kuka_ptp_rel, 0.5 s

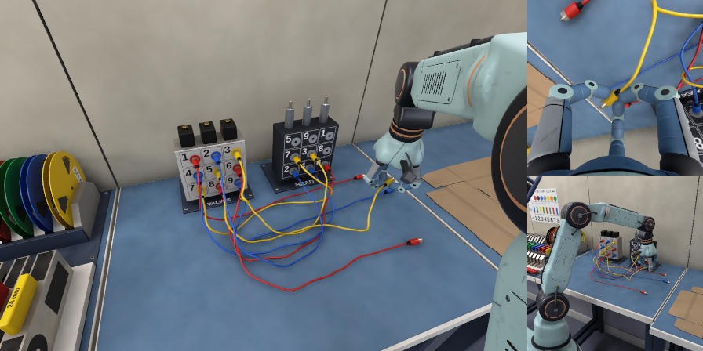R joints 29 7 91 4 64 -61, 438 -237 89, 9 -10 -99, 85 53 2, 9, tips 0 -15 133, 9 8 131, -5 8 131. Torso joints 107. Base. Head -18 38. Camera 76 183 488, 75 -24 -62, -31 -95 0

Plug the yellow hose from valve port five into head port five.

PTP_REL {A1 -7.92, A2 -6.95, A3 0.62, A4 0.00, A5 -2.93, A6 -20.50}
GRIP(0.0)
SET_thumb({thumb_x 0.0, thumb_y 1.0, thumb_z -0.3})
SET_index({index_x -1.2, index_y -1.0, index_z -0.3})
SET_middle({middle_x 1.1, middle_y -0.2, middle_z -1.0})
